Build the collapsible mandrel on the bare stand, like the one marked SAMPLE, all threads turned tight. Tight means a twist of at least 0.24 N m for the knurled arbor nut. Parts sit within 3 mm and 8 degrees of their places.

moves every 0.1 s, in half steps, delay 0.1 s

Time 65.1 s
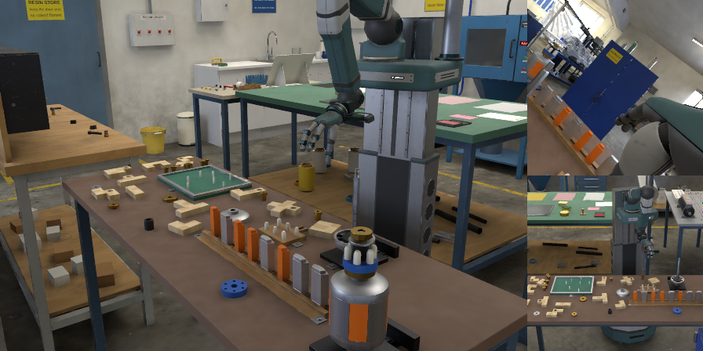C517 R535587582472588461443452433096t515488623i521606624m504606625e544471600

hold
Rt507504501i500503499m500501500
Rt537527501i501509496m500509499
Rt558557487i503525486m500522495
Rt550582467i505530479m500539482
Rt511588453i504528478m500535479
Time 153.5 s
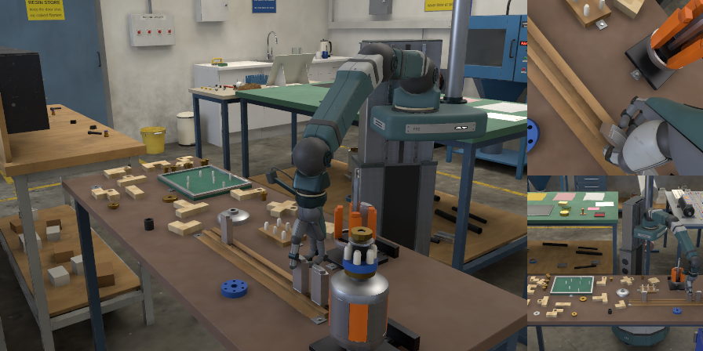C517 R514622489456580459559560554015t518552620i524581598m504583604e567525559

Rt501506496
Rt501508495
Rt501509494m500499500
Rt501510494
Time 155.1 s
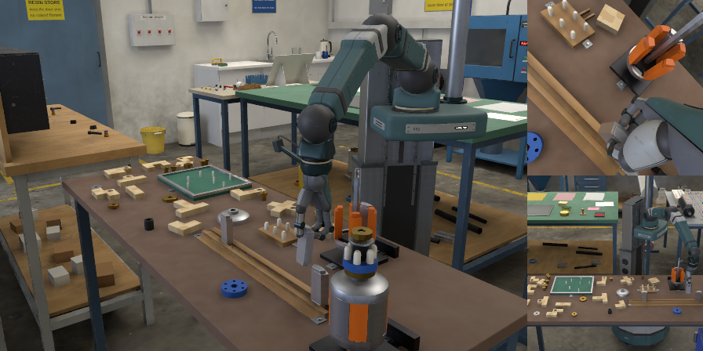C517 R517605496451580464565561546013t518556617i524584598m504585604e570505564

R549440569501568498500
R557440565501570498500
R568436556501570498500
R578434546501570498500
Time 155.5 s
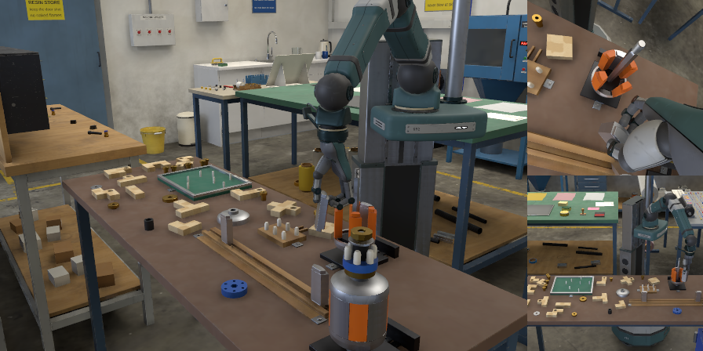C517 R527591511440579490579561511013t518556617i524584598m504585604e577486573

R587436530501568498500
R592442516501566498500
R586466507501556498500
R575494505501546498500
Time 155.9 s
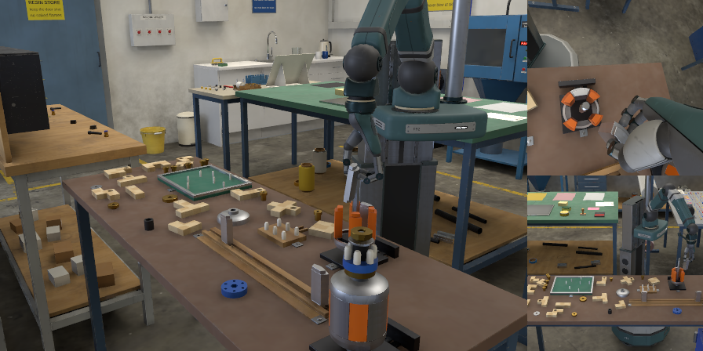C517 R545578519443580520575560472013t518556617i524584598m504585604e588473581

R558532502501540498500
R543566501501538498500
R526592501501532498500
R513600502500522500500
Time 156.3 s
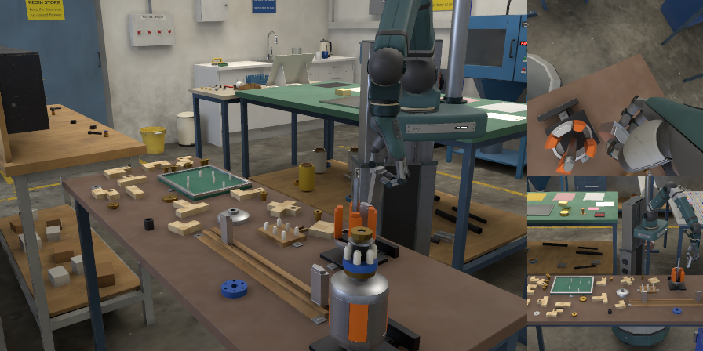C517 R559583521453580537563560451013t518556617i524584598m504585604e592473579

R505590503500512500500
R498570506
R493544510499502502500
R491524513499502502500
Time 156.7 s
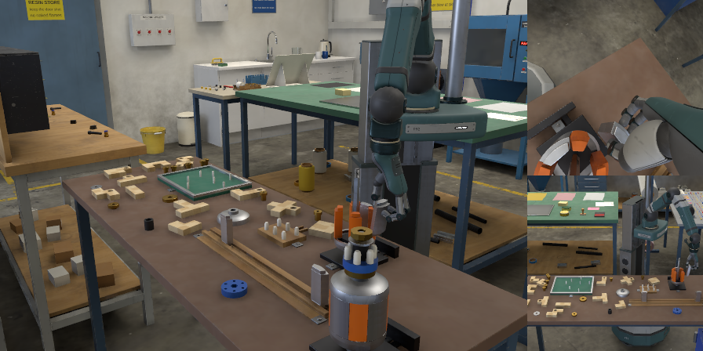C517 R561602522457580543557560444013t518557617i524584598m504585604e588481571

R491510513500502500500
R493504510500502500500
hold
hold
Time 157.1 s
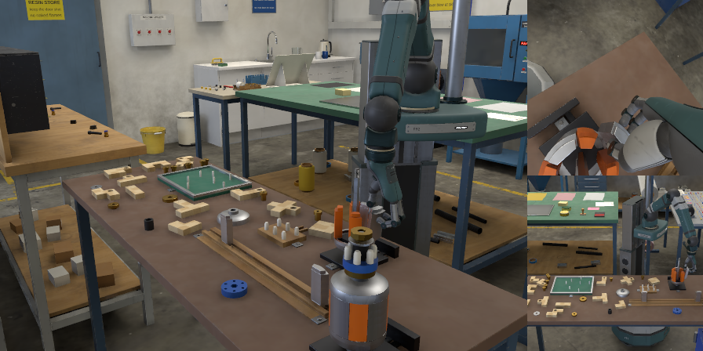C517 R559606524458580543556560443013t518557617i524584598m504585604e587482571

R502498501
hold
R499500502
R497500505
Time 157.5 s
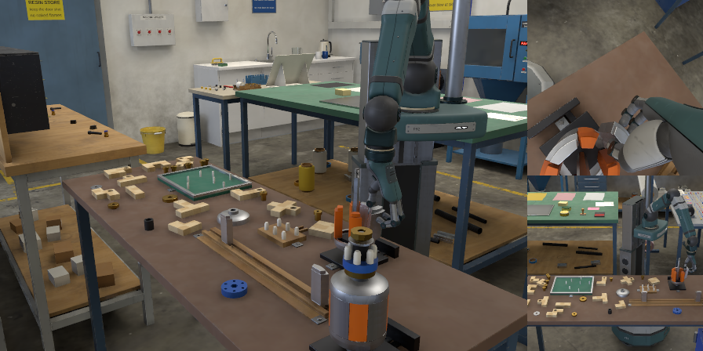C517 R559606524458580543556560443013t518557617i524584598m504585604e587482571

R493502510
R491502509
R491502509
R494504508500502500500
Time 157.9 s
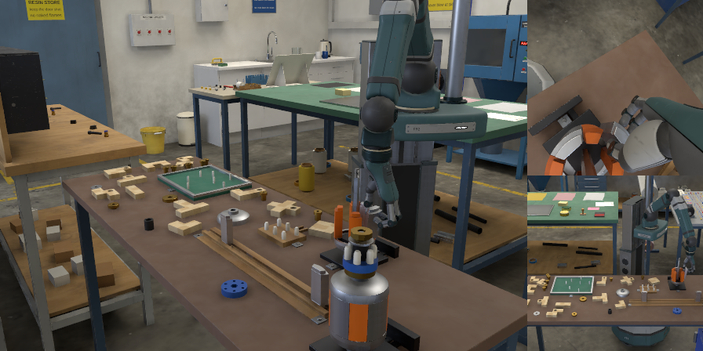C517 R557606526458580543556560443013t518557617i524584598m504585604e586482572

R495504507
R497502505
R497502505
R499502504
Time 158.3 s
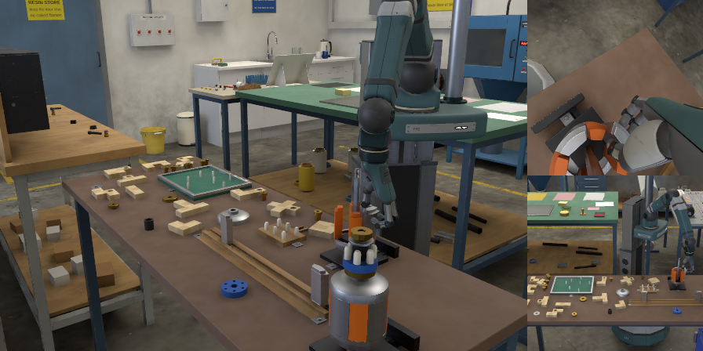C517 R556607527458580543555560442013t518557617i524584598m504585604e585482572

R500504503
hold
R501502498
R501502498
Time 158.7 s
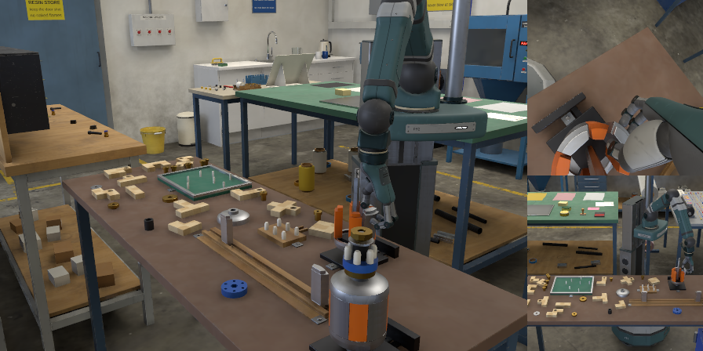C517 R556608528458580543555560443013t518557617i524584598m504585604e585482572

R501502498
R501502498
R501502498
hold
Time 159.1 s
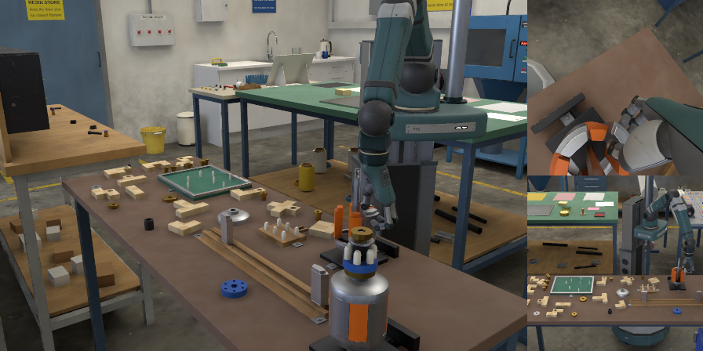C517 R556609528458580543555560443013t518557617i524584598m504585604e585483571

hold
hold
R499504502500502500500
R498506503
R498506503
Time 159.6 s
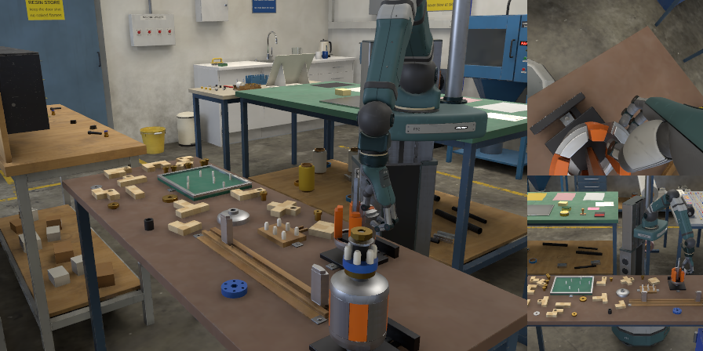C517 R556610528459580544555560442013t518557617i524584599m504585604e585483571

R498504503
hold
hold
hold
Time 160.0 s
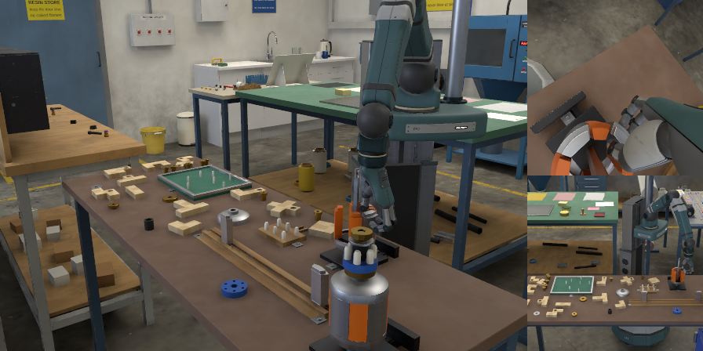C517 R556610528459580544555560442012t518556617i524583598m504585603e584484571

Rt497478509i500500501m500499500
Rt496469510i500500501
Rt496468509i500501500
Rt498488502i500500499m500501500
R498500503t498492501
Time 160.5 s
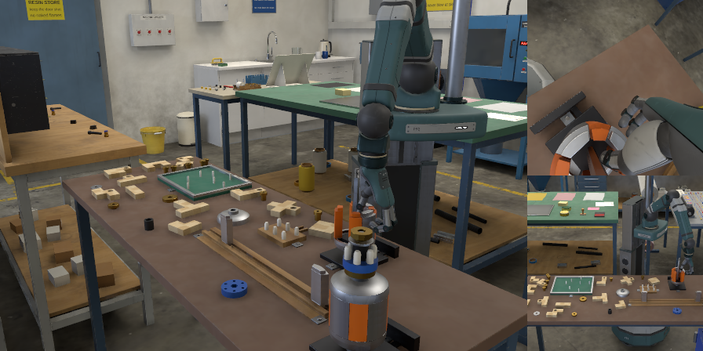C517 R556610528459580544555560442029t516540625i524583599m504584604e584484571

Rt499498499
Rt500501499
Rt501504498
Rt502508497
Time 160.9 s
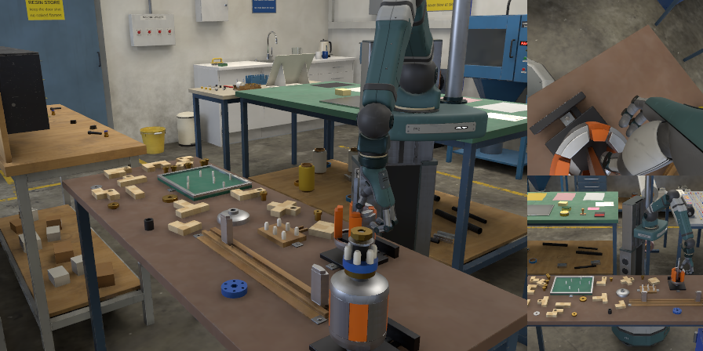C517 R556610528459580544555560442028t515540623i524583598m504585603e584484571

Rt502511496
Rt501503500
Rt499497502
R500498500t499494503
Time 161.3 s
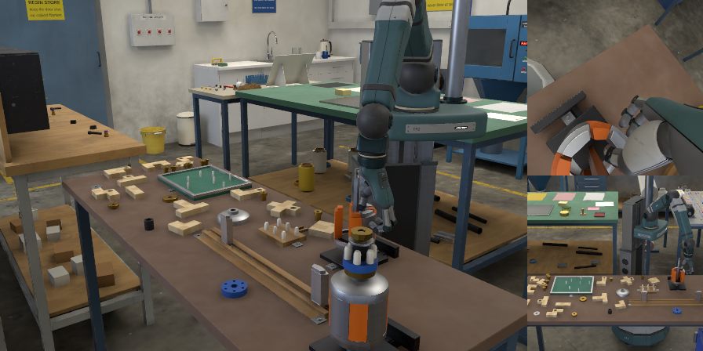C517 R556610528459580544555560442020t517549620i524583598m504585603e584484571

R500488500
R500474500
R501452498
R501430498
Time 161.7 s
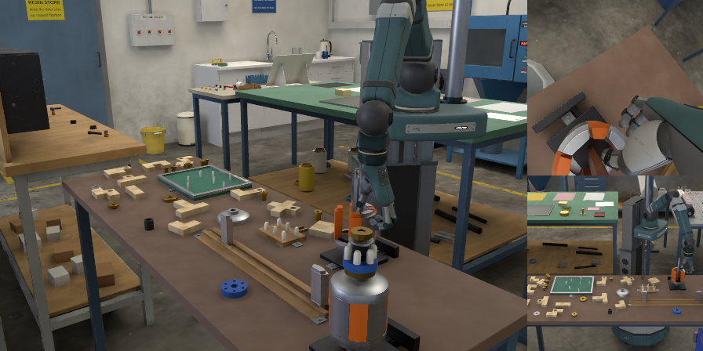C517 R556608528459580544555560442025t516543623i524583598m504585603e585482572

R501408498
R502396501
R500398500
R500412500
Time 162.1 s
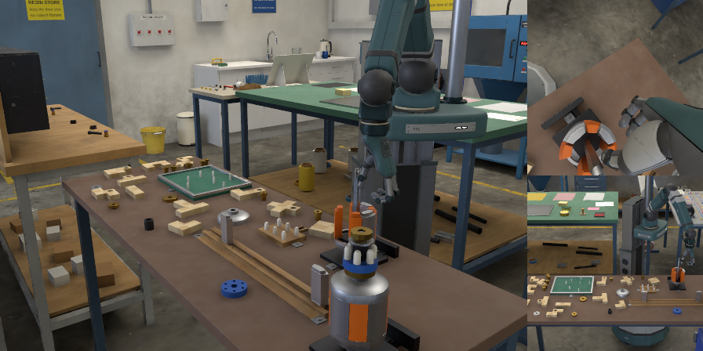C517 R556589528458580543555560442025t516543623i524583598m504585603e589473580

R500434500
R500456500
R498478499
hold
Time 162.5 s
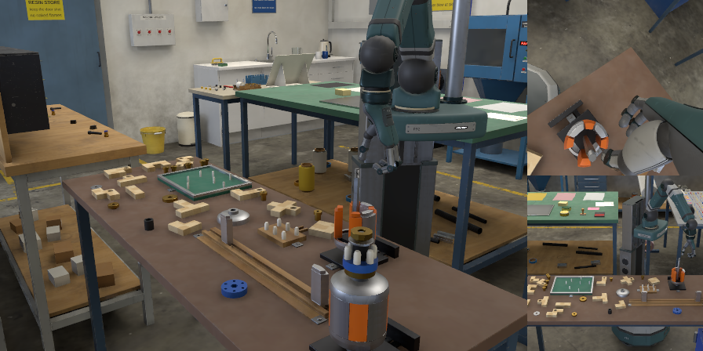C517 R556575528458580543555560442025t516543623i524583598m504585603e592468587

hold
hold
Rt514505499i499496505m501498506
Rt536517491
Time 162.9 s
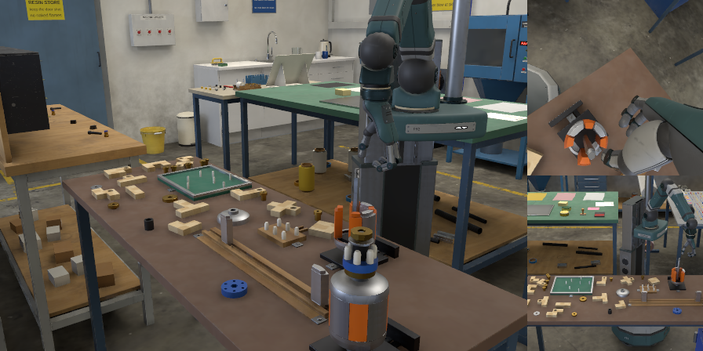C517 R556574528459580544555560442025t516543623i524583598m504585603e592468587

Rt546531477i499497504
Rt535542463i500500503m500500503
Rt516537464
Rt502524475
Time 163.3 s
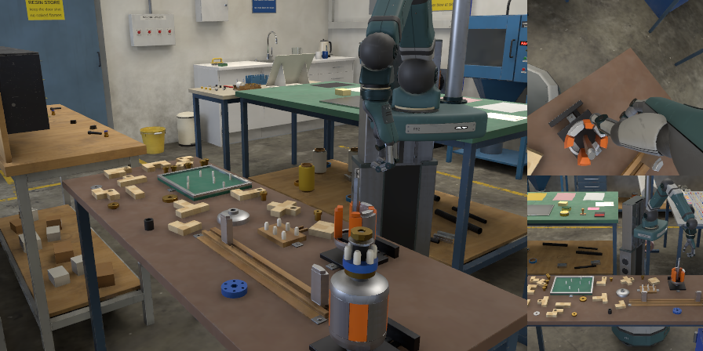C517 R556574528459580544555560442000t564571603i523580603m505583610e592468587

Rt496511490
hold
hold
Ri499491495m500490494
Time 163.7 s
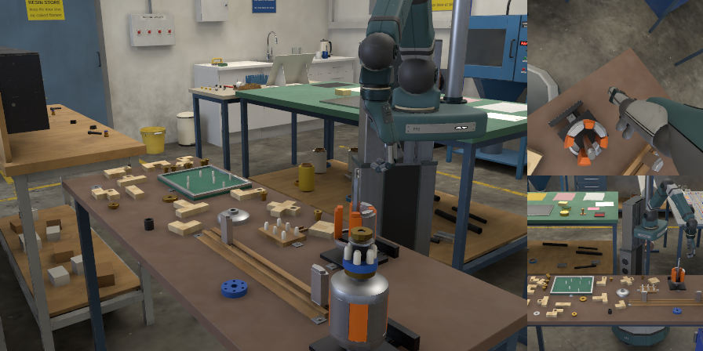C517 R556574528459580544555560442000t565595579i523580605m505584611e592468587

Rt499501500i500494495m500493495
Rt498501500i500494496m500493495
Rt496502500i500494497m500494496
Rt496502499i500494496m500493496
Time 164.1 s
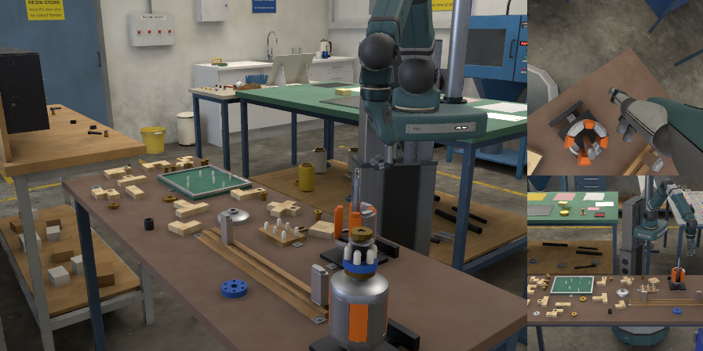C517 R556574528459580544555560442000t564596580i523574600m505576606e592468587

Rt496502499i500495497m500494496
Rt503499500i500499501m500499501
Rt504498501m500501502
hold
Rt506492504
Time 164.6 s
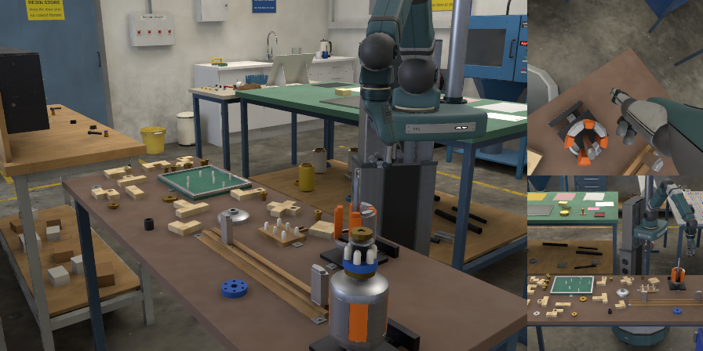C517 R556574528459580544555560442000t563597579i523568598m505570604e592468587

Rt502494503
Rt502494503
Rt519479506
Rt523476505
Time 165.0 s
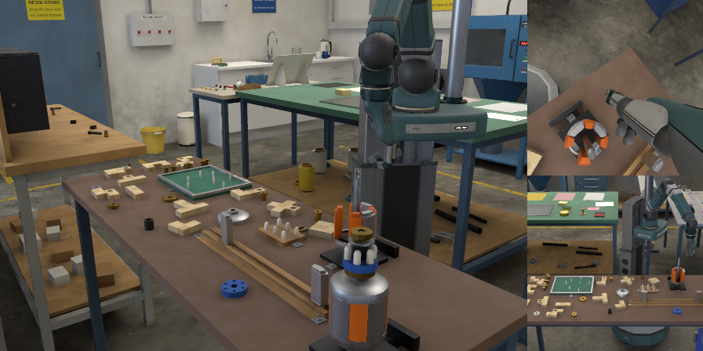C517 R556574528459580544555560442000t566590583i523568599m505570604e592468587

Rt521475504
Rt514476503
Rt510478503
Rt508478503
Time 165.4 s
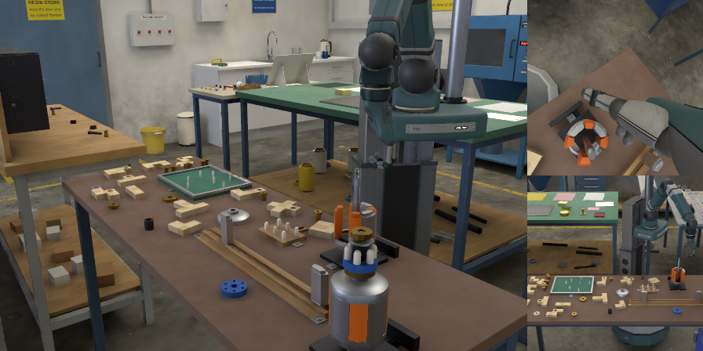C517 R556574528459580544555560442000t591563589i523568599m505570604e592468587

Rt503479504
Rt500478506
Rt500474504
Rt499475502
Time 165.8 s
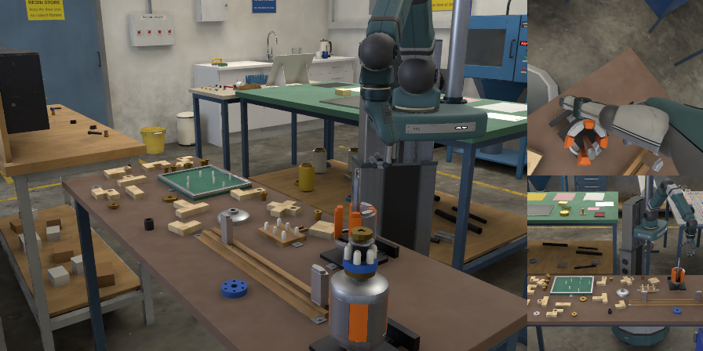C517 R556574528459580544555560442018t597536594i523568599m505570604e592468587

R500498497t495477504
R493494490500498500500t494477502
R485494480500494500500t494479501
R472508463500484500500t492485503
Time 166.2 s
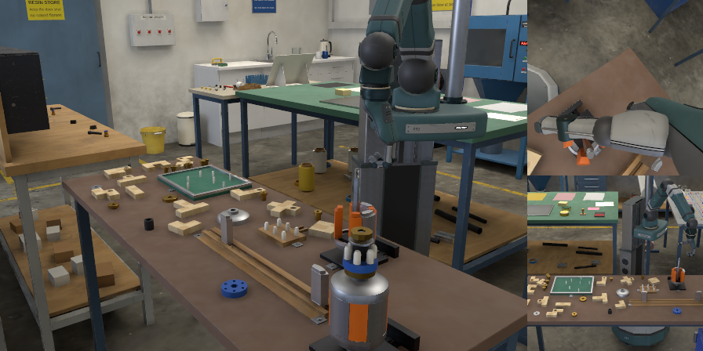C517 R556573527458580544555560442048t593507599i523568599m505570604e592468587

R462528450500470500500t492491504
R457540443500454500500t489495507
R457542443500442500500t488496507
R459542444499436502500t487497508
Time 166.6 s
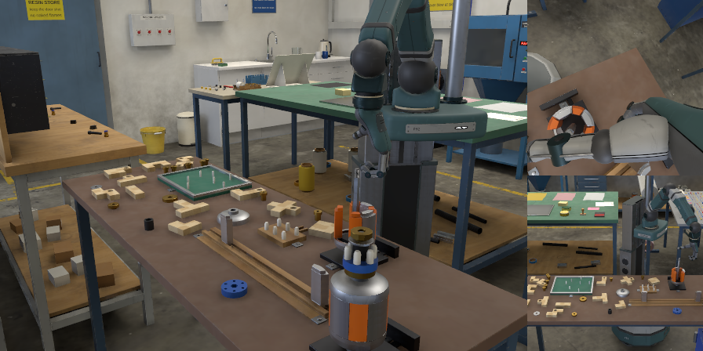C517 R548578517450580534566560456063t583491603i523568599m505570604e587475578

R461544445497434500500t486497507
R462546446499436502500t485498507
R465546446500436500500t485499506
R465546446500434500500t484499506
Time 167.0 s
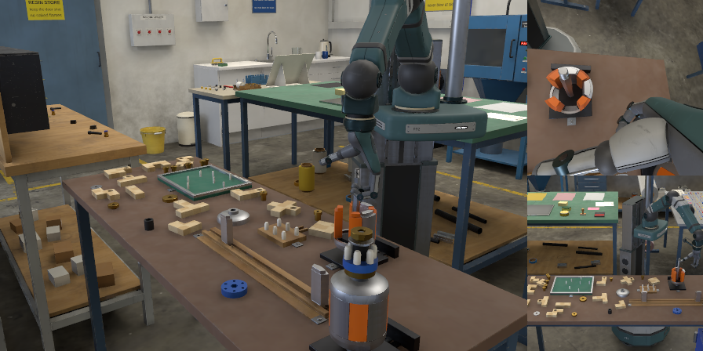C517 R539587504440580507579560491067t565487613i523568599m505570604e582487569

R468546445499434502500t484499505
R470548446497436500500t484499504
R471550447497436500500t485500503
R470554449499442502500t484500503
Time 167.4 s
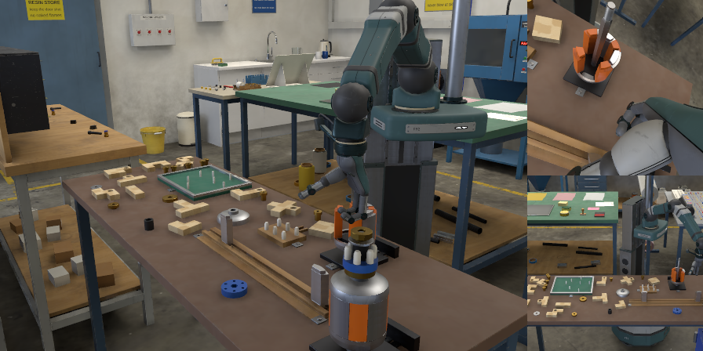C517 R532597491444580479575560529068t545486620i523568599m505570604e578500562

R472554453500452500500t484501502
R478552462499468502500t484501502
R484544474499484502500t485502501
R492534487
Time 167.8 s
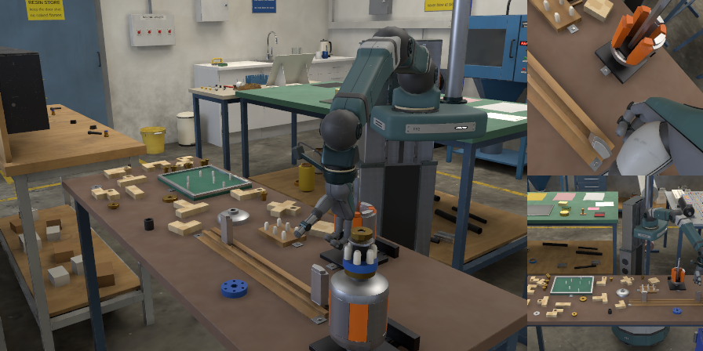C517 R526609481455580461561560553068t525487623i523568599m505570604e574517556

R496524495
R500516497
R500512500
R500506500
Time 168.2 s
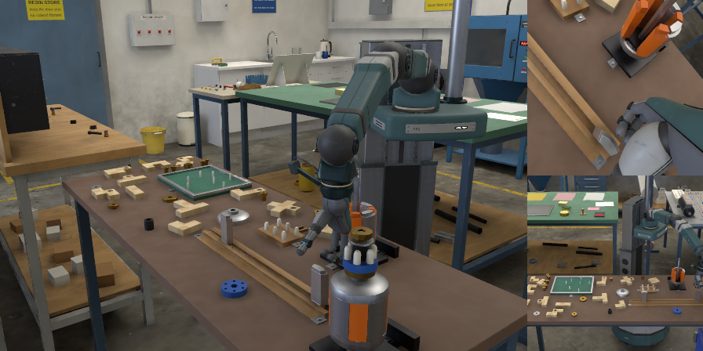C517 R525615479456580460559560554066t515488623i523568599m505570604e573524555

hold
hold
Rt500510501
Rt498515502
Rt498530503
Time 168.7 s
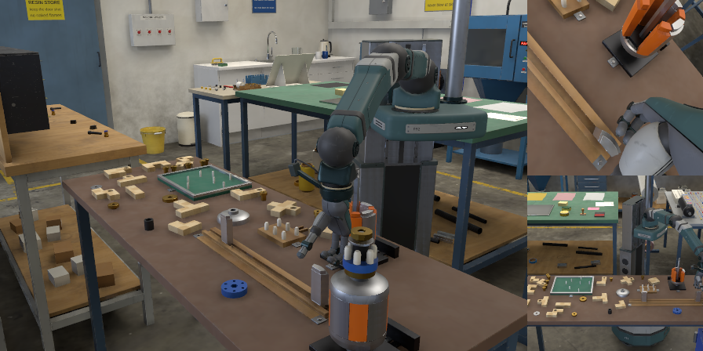C517 R525615479455580460559560554061t515494624i523568599m505570604e573525555

Rt499529501
Rt501525499
Rt502515498
hold
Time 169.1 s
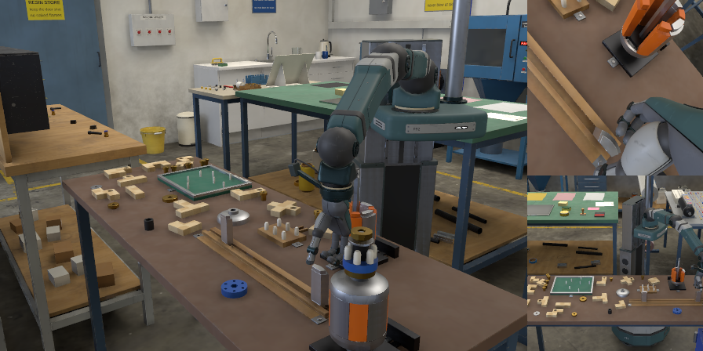C517 R525615479455580460559560554029t514525625i523568599m505570604e573525555

hold
hold
R500516500
R501530498500498500500
R501534498
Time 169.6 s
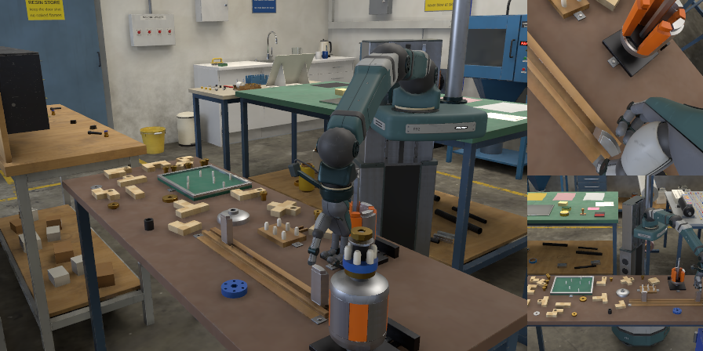C517 R525616479455580460559560554024t515530624i523568599m505570604e573526555

R500530500
R500524500
R498516499
R497508498
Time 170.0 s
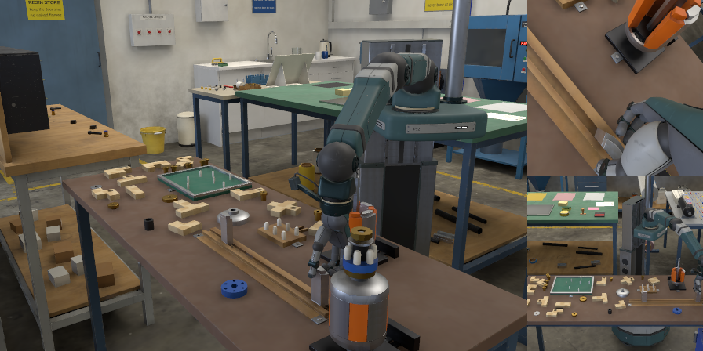C517 R525623479456580459559560554024t515530624i523568599m505570604e573531554

R497506498
hold
hold
R500500500500502500500
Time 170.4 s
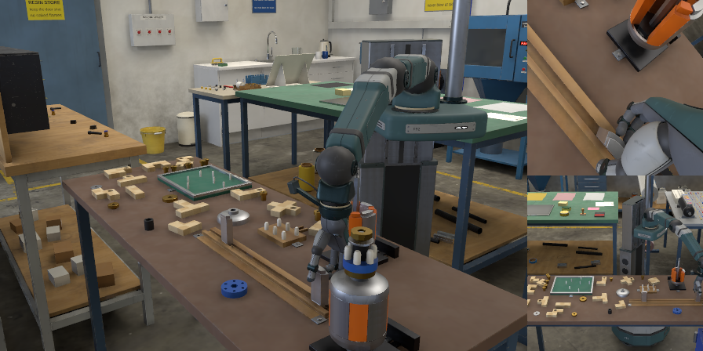C517 R525624478456580459559560554024t515530624i523568599m505570604e573533554

hold
hold
Rt500508500
Rt501517497
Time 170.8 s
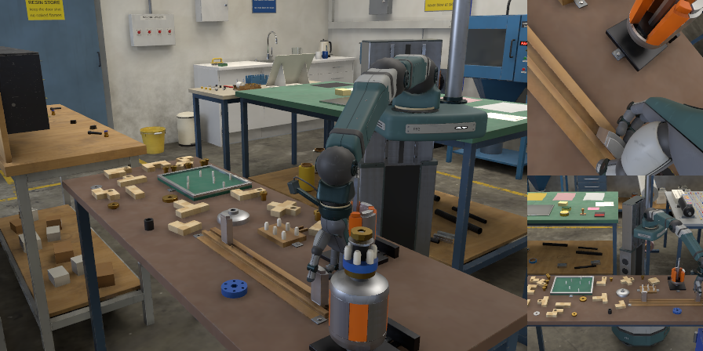C517 R525624478455580460559560554024t515530624i523568599m505570604e573533554

hold
Rt501511497
Rt502514496
Rt503516495
